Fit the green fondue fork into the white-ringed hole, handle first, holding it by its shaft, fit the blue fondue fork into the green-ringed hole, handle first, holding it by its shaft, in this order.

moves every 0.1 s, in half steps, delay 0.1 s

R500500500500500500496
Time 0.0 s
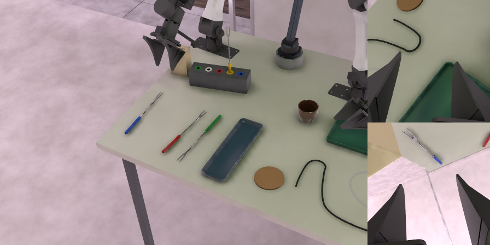C542 R457766621455564438573486433075 L592768536425559471496539592075

R502498484 L488492493496504499500
R505496459499502502495 L466482482491510498494
R517500426 L433470470484520498500
R531500391499502502494 L396458458475532497495
R540500368499502504500 L379446445467536498500
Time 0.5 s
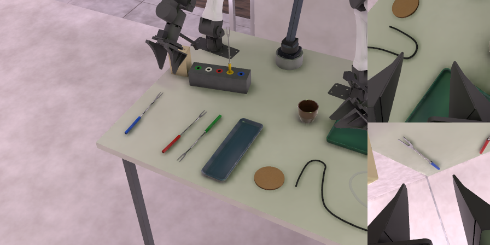C542 R461769617458567439575487435060 L586766537422558477503540592064

R546502357504504505494 L373442436463538500495
R547510358508504506500 L374442439463538503500
R549518362512504507494 L378442447463538503496
R547520366514504508500 L376442459464540501500
R546518367514504508494 L374442469467544501495
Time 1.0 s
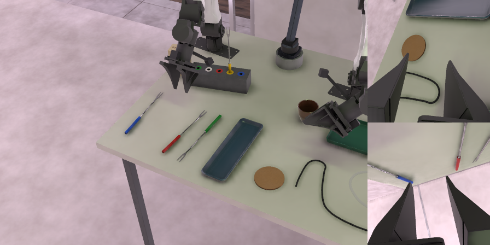C542 R473773592462572442579492439048 L563756531417554490527556578055

R547518368515504506500 L369440478467546501500
R550520368515502506500 L367440489466546499496
R551528374515500503500 L368444504468548499500
R551536384512500504500 L370450521471548499495
R540548412512500504500 L377456531472548497500
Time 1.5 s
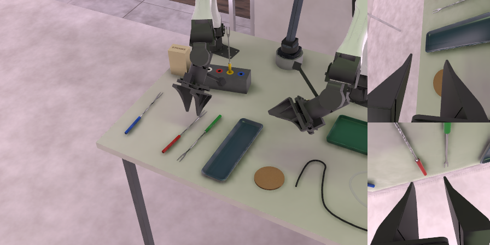C542 R483774564462572443581496441042 L537743528413550503543572554041

R525556449510502503500 L389462540475548497500
R511554481 L402466545476548495500
L417468545476550495500
L439478542476550495500
L463490537478548493500
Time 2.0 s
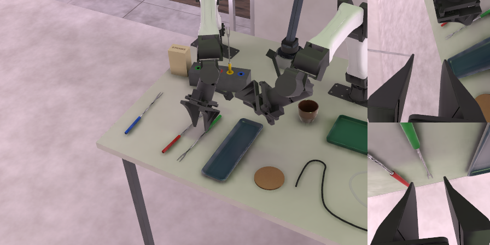C542 R487781555462574444582499442042 L518732533414548517551581528041

L486506532483544493500
R498514499 L503516530490536493500
L511522528496528492500
hold
hold
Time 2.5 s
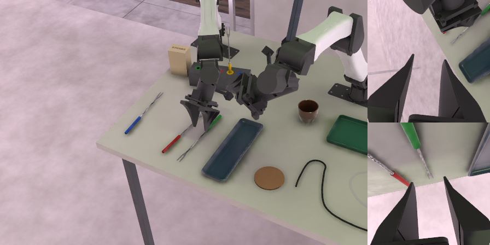C542 R487781555462574445582499442042 L512728536419552528555584503041

hold
hold
hold
R497520500
R486546509510502503500 L494508508
R476574519515502506500
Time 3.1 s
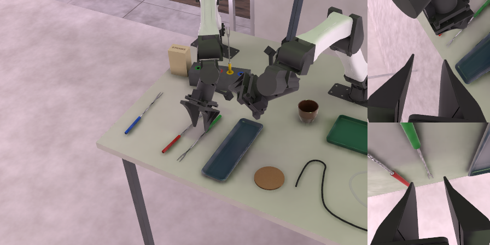C542 R487781555462574444581499442042 L513729538421553530556583501041

R472590521516504505500
R473596520515502506500
R475586517
R480566507508502506500
R486546499
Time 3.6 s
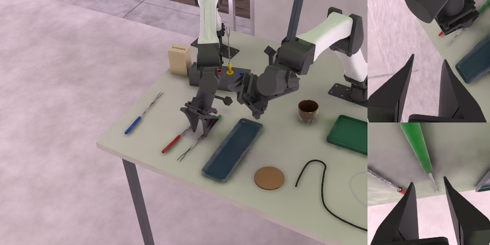C542 R485789557461577449581503442042 L513729538421553530556583501041

R486544499502502504460
R486544499502502504460
R484544501502504504460
hold
R482544514
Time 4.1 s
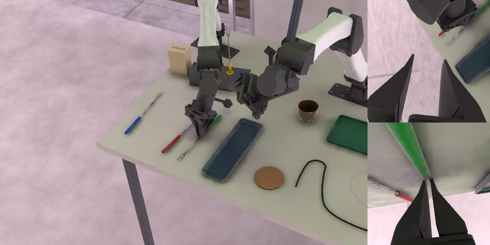C542 R485791556461576448581502442003 L513729538421553530556583501041

hold
R484544515
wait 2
R495508506503498502500 L495504506503502500500
R506472499497492500500 L494500508500500500500
R511438498496482502500 L489504512498498499500
R516408499495472506500 L483508517497498500500
R520388500492460511500 L474514525
R523376499488450516500 L465514531497496500500
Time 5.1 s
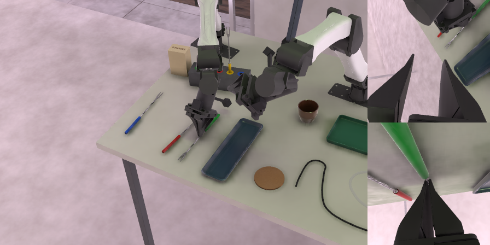C542 R486788556463576446584503446002 L512731539421554531557582502041

R524376498487442518500 L461506533
R526390502491438518500 L458500534494496505500
R528402503495434521500 L457496531492496507500
R525404503496434522500 L459498529494496505500
R522394504496434522500 L460502528
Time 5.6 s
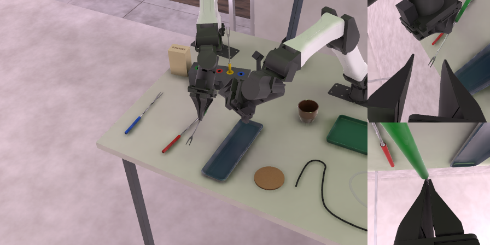C542 R488771555472569433595508468002 L507737544423555533559580504041

R516378505493434522500 L461506526495494504500
R507360508490436520500 L461512526
R498346506487440518500 L461512523496494502500
R488356509488450513500 L464506518
R486378512490460510500 L470500513
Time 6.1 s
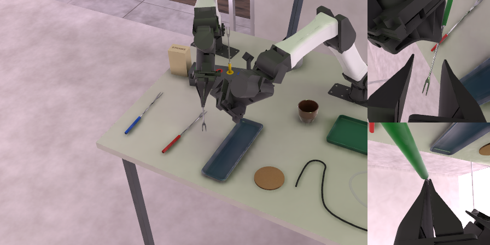C542 R490754555490565425598520504002 L500742551424556533560580504041

R494418515
R504452518
hold
hold
hold
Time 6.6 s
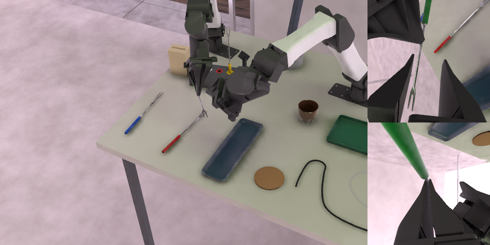C542 R488745555497564423596523515002 L497741552423555531559580504041

hold
L475504497498502509500
L456506495501506516500
L442512492501508518500
L430518491503510517500
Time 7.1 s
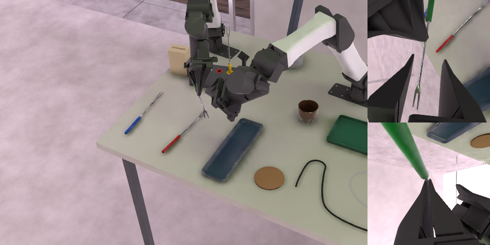C542 R488745556498564424596523516002 L496741551422554531557582503041

L434524489500506513500
L446522490498502509500
L462514491498500506500
hold
L476502492496498505460
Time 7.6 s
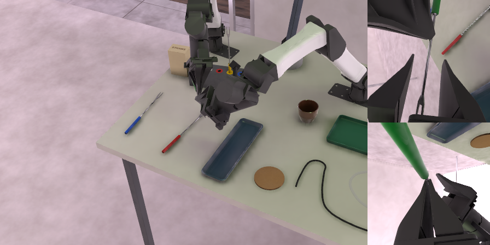C542 R488745556498564424596523516002 L489745549420551533554584502041

hold
hold
hold
R501464506494496501500 L482506497498500503500
hold
hold
